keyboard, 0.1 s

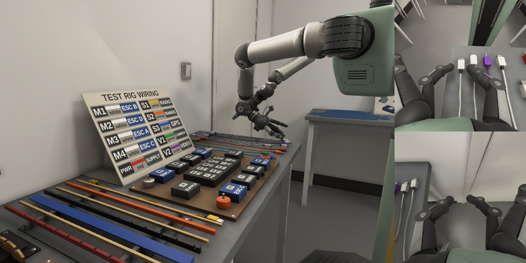R 232 234 1490, -64 67 39, 47 -6 88, 24, tips 0 -22 145, 23 102 129, 0 20 147, -23 102 129. L 411 286 1217, 76 53 -39, -49 7 -87, 23, tips 0 21 145, 23 -103 129, 0 -20 146, -23 -103 129. Base. Camera 317, 0 21 98, 100 0 0

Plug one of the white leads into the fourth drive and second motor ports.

L> d1 f4 s1
